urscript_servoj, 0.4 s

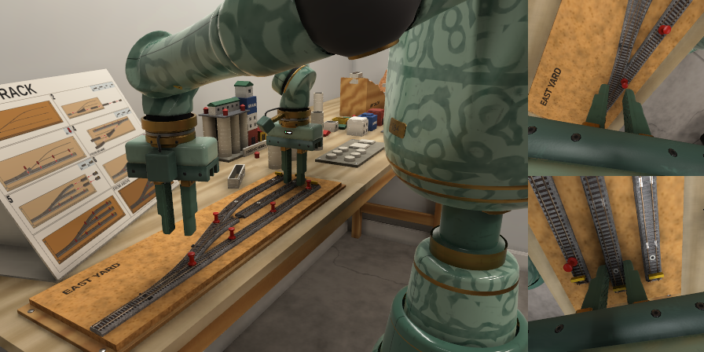R joints 54 56 -94 127 -158 90 0, 276 -221 15, 1 0 -100, 78 -63 0, 21. L joints 75 21 -93 79 -133 93 -78, 495 101 69, 0 0 -100, -94 33 0, 21. Torso joints 425. Base. Camera 434 662 318, -10 -94 -31, -99 11 -3
servoj([0.9469, 0.9774, -1.6475, 2.2209, -2.7522, 1.5671, 0.0040]) # right
rq_move(206) # right
servoj([1.3126, 0.3742, -1.6151, 1.3756, -2.3200, 1.6172, -1.3573]) # left
rq_move(207) # left
set_torso([0.425])
set_base([0.000, 0.000, 0.0000])

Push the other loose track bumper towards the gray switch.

servoj([0.9536, 0.9542, -1.6437, 2.2059, -2.7477, 1.5780, 0.0031]) # right
rq_move(254) # right
set_base([0.000, 0.000, -0.0001])
